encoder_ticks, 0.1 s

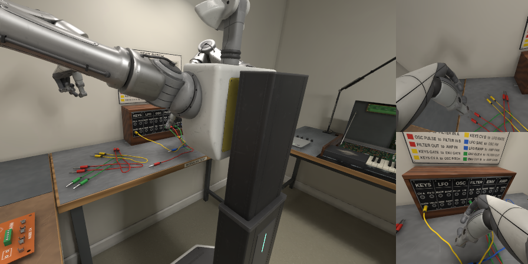R joints 113 34 -115 131 -138 72 -2, 509 -36 136, 26 44 -86, 86 -51 0, 4, tips 17 36 122, 19 66 124, 7 47 80, -11 44 71. L joints 116 108 -102 123 -97 65 -106, 502 375 334, 12 -23 -97, -88 -47 0, 5, tips 17 -35 122, 19 -66 123, 7 -47 80, -11 -43 71. Torso joints 749. Base. Camera -348 485 451, 71 -63 -32, -65 -76 6
3329,2436,740,3536,478,2869,2028,4,17,36,122,19,66,124,7,47,80,-11,44,71,3373,3276,883,3447,941,2785,840,5,17,-35,122,19,-66,123,7,-47,80,-11,-43,71,749,0,0,2048

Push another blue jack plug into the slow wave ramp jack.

3305,2533,675,3619,288,2775,1960,4,18,36,122,19,66,123,7,47,80,-10,43,71,3374,3276,884,3447,942,2786,839,5,18,-36,122,19,-65,123,7,-47,80,-11,-43,70,749,0,0,2048
